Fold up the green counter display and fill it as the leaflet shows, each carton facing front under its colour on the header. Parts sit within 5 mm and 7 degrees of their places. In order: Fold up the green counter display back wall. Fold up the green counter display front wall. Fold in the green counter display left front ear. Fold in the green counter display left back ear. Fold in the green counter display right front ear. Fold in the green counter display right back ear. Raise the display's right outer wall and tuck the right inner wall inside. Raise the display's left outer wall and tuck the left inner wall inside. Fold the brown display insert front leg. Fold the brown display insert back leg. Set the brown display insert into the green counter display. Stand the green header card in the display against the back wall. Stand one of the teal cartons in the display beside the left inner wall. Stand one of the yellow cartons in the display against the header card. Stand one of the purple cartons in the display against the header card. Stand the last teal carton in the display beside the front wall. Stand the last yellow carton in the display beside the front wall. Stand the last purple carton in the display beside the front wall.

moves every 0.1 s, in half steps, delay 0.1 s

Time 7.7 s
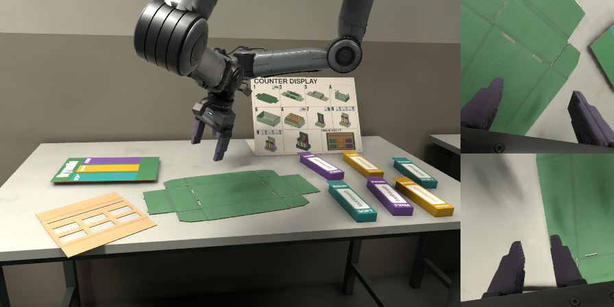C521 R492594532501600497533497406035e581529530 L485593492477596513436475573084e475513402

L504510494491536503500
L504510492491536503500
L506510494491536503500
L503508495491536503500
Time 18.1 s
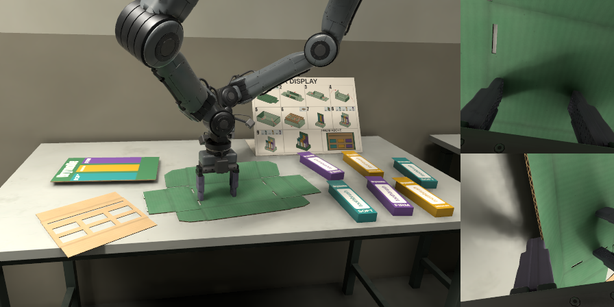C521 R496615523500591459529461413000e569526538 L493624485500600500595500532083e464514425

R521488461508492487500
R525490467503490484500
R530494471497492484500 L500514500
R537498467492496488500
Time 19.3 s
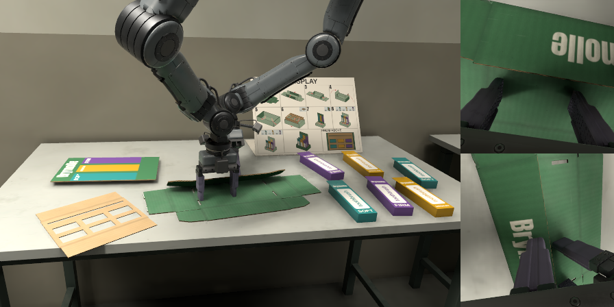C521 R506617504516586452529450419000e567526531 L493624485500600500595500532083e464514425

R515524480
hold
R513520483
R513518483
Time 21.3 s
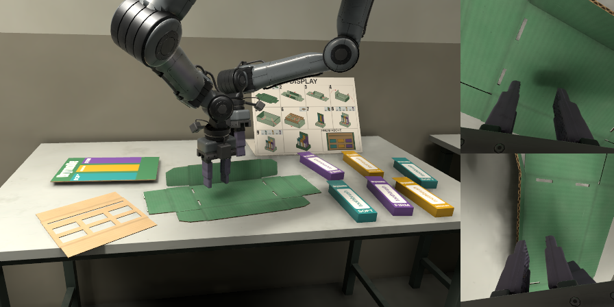C521 R508603511511597479561476425038e579529525 L493613482500600501579499562044e464512416

R523502482504464507540e521502508 L515500457502462499460
R523502482502464506532 L515502455500464500469
R522500484503464508500 L516502459500464500500
R521502487503464508500 L516500461502464499500
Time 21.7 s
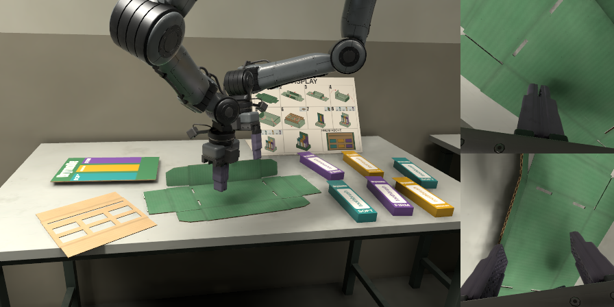C521 R514603507511598485581482444084e584529528 L497613473500600501558499582000e467510406

R522502484503464508500e520500515 L523500461502464499500
R520502483503464508500e518500517 L526498464502464499500
R516508486504464507500 L528498465500464500500
R506516494504464507500 L527498468500462500500
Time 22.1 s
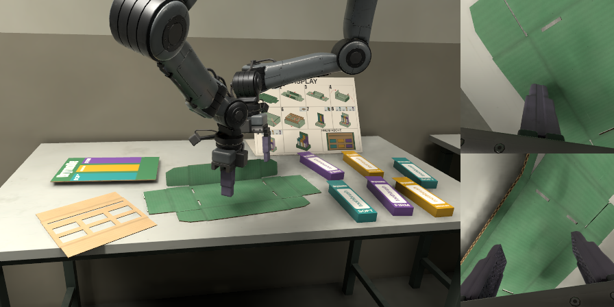C521 R518604504509599491594488469084e587530534 L502613465500600502533498594000e470508398

R501524497502464506500 L528500470502462499500
R500528500502464506500 L533502472502464499500
R498530501503464508500 L539504483500464500500
R497530503503462508500 L544504494500464500500
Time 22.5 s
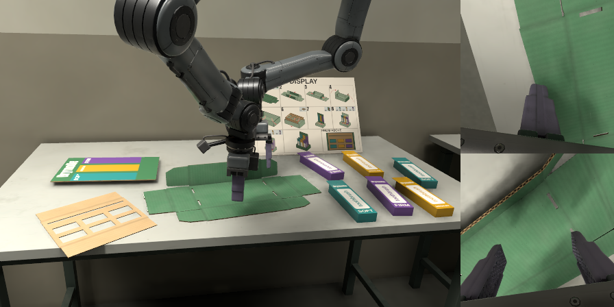C521 R518609504506600495600493496084e582528546 L509613459500600503505497600000e474507392

R497530505503464508500 L546506498502464499500
R496528499503464508500 L544506498502464499500
R497530499503464508500 L544506498500464500500
R498530501503466508500 L543506496500466500500
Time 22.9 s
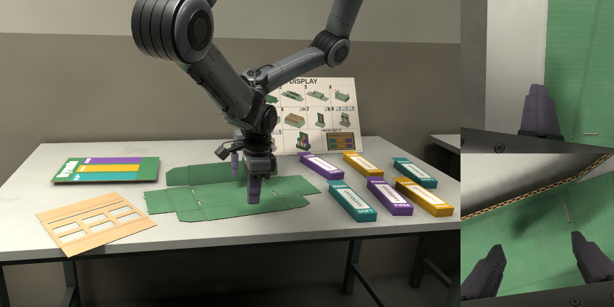C521 R517616504502600499597499524084e576525553 L519614458499600503477497597000e481510392

R498532501501480504500 L527504497500478500500
R497534499
R497526499 L498500501
R500516500500500500500
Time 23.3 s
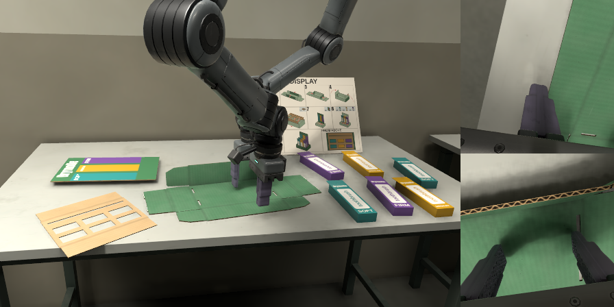C521 R517623504500600500594500533084e572524554 L523615458499600503467497594000e483511392

R500510500
R499510498 L498506501
R500512500 L497530505497500499500
R502514499 L496550508495500497500
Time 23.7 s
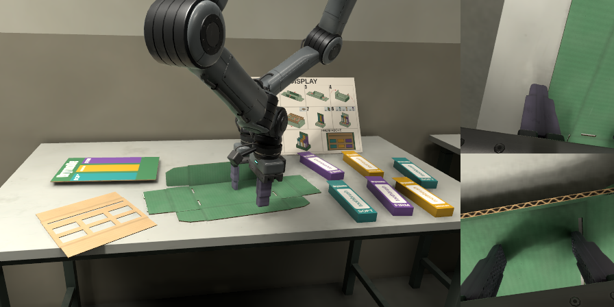C521 R517624504500600500594500533084e571524554 L523618459499600502467498594000e484512393

L497538505495500497500
hold
hold
hold
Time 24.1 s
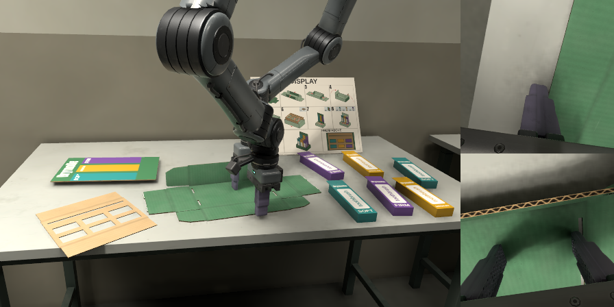C521 R517624504500600500594500533084e571524554 L522622460500600500467500595000e487514395

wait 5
L497508497500502500500
L497514499
R504514501 L497512503
L494506508
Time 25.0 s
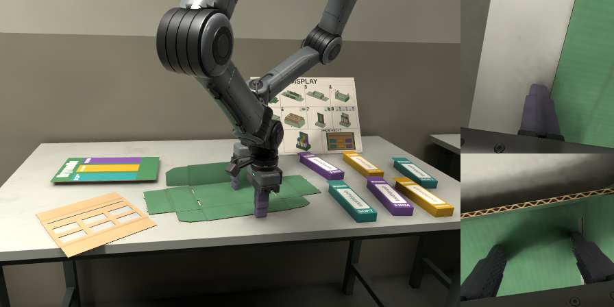C521 R517624504500600500594500533084e572524554 L522624460501600500468500595000e487515396

L493502511
L494502515502500499500
L496498512515502495500
L497494509528502491500
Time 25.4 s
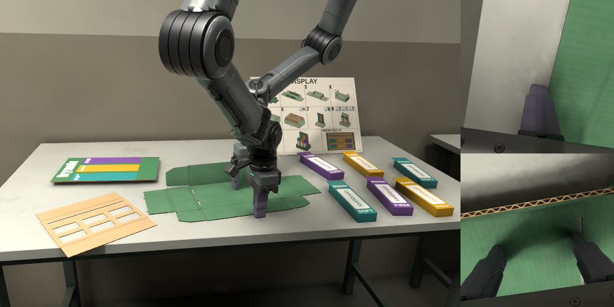C521 R517624504500600500594500533084e572524554 L521625461501600501469499595000e486515396

L497490509534502487500
L497486511534502489500
L498482513536502494500
R504514499 L497480516535502499500
